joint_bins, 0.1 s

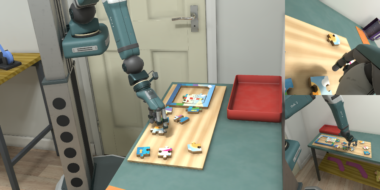R joints 63 52 106 -17 0, 337 -506 43, 1 -3 -100, 46 -89 3, 52, tips 15 1 124, 15 92 125, 7 43 74. Torso joints 701. Camera 304 -1659 699, -1 91 -42, 99 -4 -10

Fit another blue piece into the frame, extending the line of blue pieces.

126 128 131 121 99 136 128 128 128 128 128 128 128 128 128 128
